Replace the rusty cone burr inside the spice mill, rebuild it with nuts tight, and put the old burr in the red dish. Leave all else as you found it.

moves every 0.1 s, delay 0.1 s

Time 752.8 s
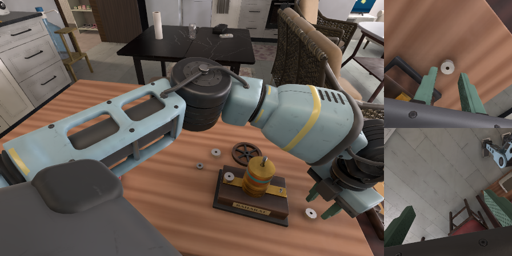C542 R584565126500600500423500564110e619523193 L577616302500600499533500406034e504545320 E540542

L500501500
hold
L500501500
L499507500
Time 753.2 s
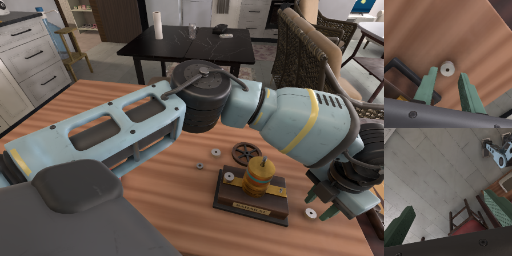C542 R584565126500600500423500564110e619523193 L577617302500600500533500406034e504545320 E540542

L499515501
L499518501
L500515500
L500509500
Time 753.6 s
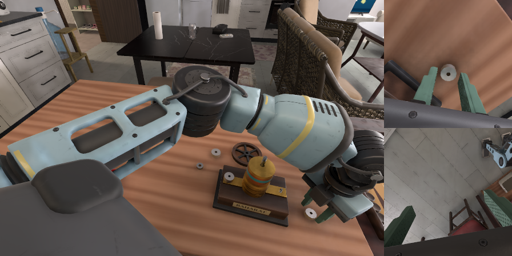C542 R584565126500600500423500564110e619523193 L577622302500600499533500406034e504548320 E540542

hold
hold
L500499500500499500466
hold
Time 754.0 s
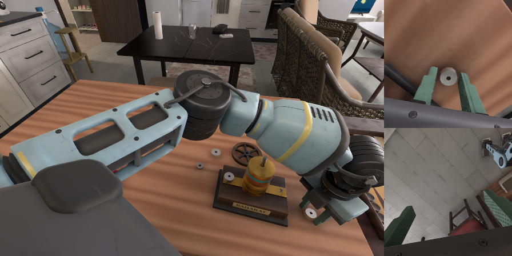C542 R584565126500600500423500564110e619523193 L577624302500600500533500406034e504549320 E540542

hold
hold
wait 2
L500494500
L500486500500498500500
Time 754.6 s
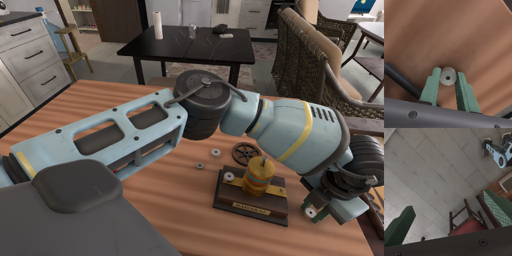C542 R584565126500600500423500564110e619523193 L577624302500600500534500406024e504549320 E540542

L498478501500489500500
L495475502500477500500e495480505
L492477504500466500500
L490481504500458500500
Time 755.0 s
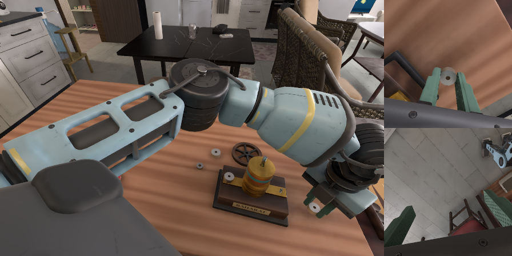C542 R584564126500600500423500564110e619523193 L576615303500600500550500413024e503543321 E540542

L489485505500454500500
L489488505499453501500
L490490505499453501500
L490491504500454500500
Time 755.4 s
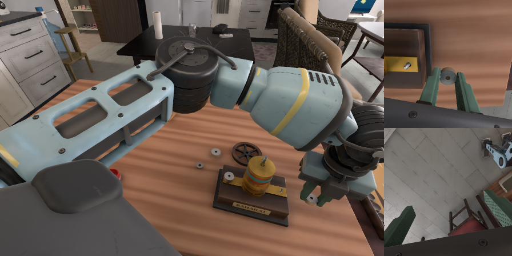C542 R584564125500600500423500564110e619523193 L572608305500600500593500462024e498537325 E540542

L489492505500454500500
L488492505500454500500e489486506
L487493506500456500500e489486505
L487495505499460500500e490489505
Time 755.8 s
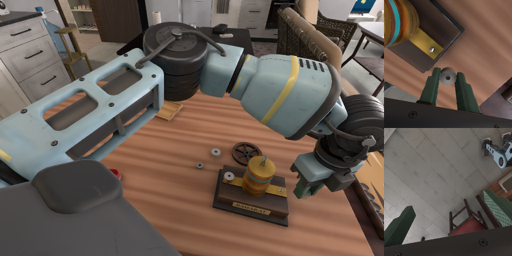C542 R584564125500600500423500564110e619523193 L567605307500600500595500530024e494532327 E540542

L488499504499471500500
L490501503500483500500
L494501502500492501500
L498501501
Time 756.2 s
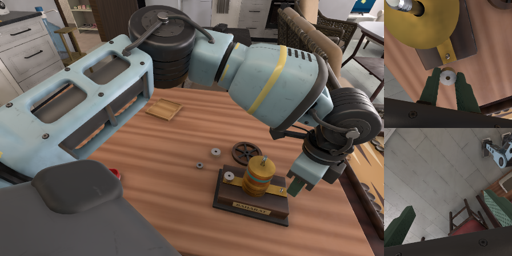C542 R584564125500600500423501564110e619523193 L562603309500600500573500568024e490528329 E540542

L500500500500500500500
hold
hold
hold
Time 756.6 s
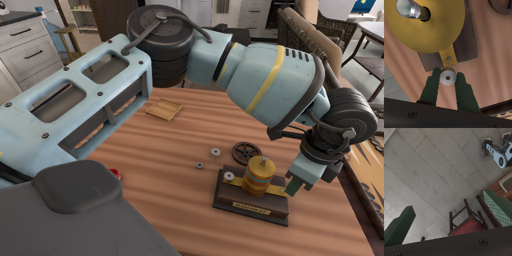C542 R584564125500600500423500564110e619523193 L561604309500600500572500570024e489528330 E540542

L499501501
L497501502
L496502503
L496502503
L496502503
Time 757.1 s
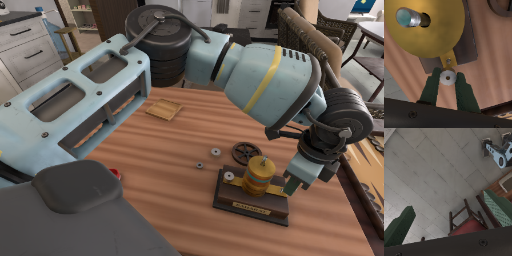C542 R584564125500600500423500564110e619523193 L560604310500600500572500570024e488528330 E540542

L496501503
L496501503
L496502502
L497503501
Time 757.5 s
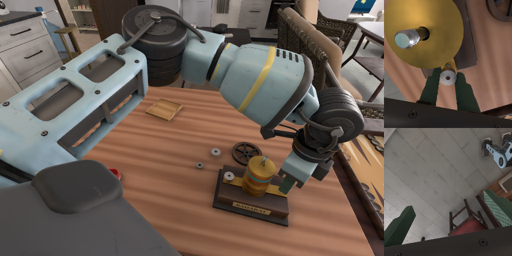C542 R584564125500600500423500564110e619523193 L558605311500600500572500570024e487528331 E540542

L499504501
L500505501
L500505500
L500500500
